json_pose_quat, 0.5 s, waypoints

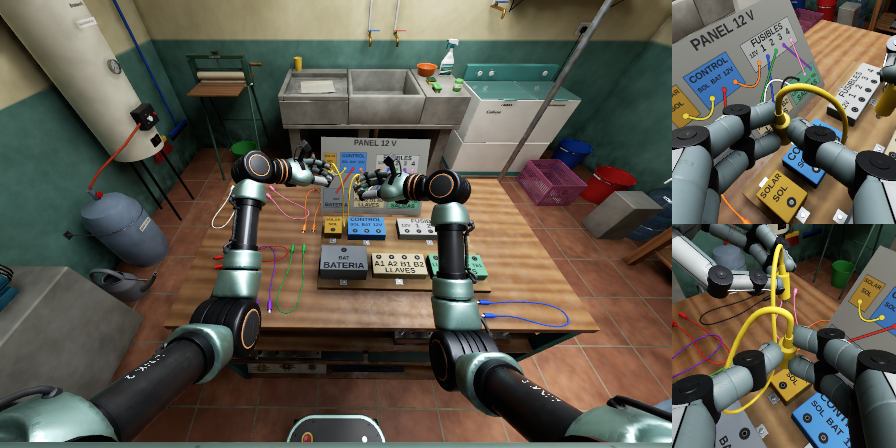R 654 -65 322, 58 69 -43, 79 -61 8, 3, tips 0 -9 144, 12 12 147, -12 10 146. L 710 21 320, 56 -69 -45, -81 -58 -12, 3, tips 0 10 145, 12 -12 146, -12 -9 146. Base. Head 0 48. Camera 134 0 746, 67 0 -74, 0 -100 0
{"right": {"position": [0.654, -0.065, 0.322], "rotation": [0.204, -0.750, -0.392, -0.492], "gripper": 0.003, "thumb": [0.000, -0.009, 0.144], "index": [0.012, 0.012, 0.147], "middle": [-0.012, 0.010, 0.146]}, "left": {"position": [0.710, 0.021, 0.320], "rotation": [0.193, 0.742, -0.418, 0.488], "gripper": 0.003, "thumb": [0.000, 0.010, 0.145], "index": [0.012, -0.012, 0.146], "middle": [-0.012, -0.009, 0.146]}, "base": [0.000, 0.000, 0.000], "head": [0.000, 0.836]}

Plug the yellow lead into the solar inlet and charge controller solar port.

{"right": {"position": [0.655, -0.065, 0.304], "gripper": 0.000, "thumb": [0.000, 0.007, 0.136], "index": [0.012, -0.003, 0.140], "middle": [-0.012, -0.003, 0.141]}, "left": {"position": [0.713, 0.018, 0.292], "rotation": [0.195, 0.740, -0.421, 0.486], "gripper": 0.000, "thumb": [0.000, -0.007, 0.136], "index": [0.012, 0.002, 0.141], "middle": [-0.012, 0.004, 0.140]}}
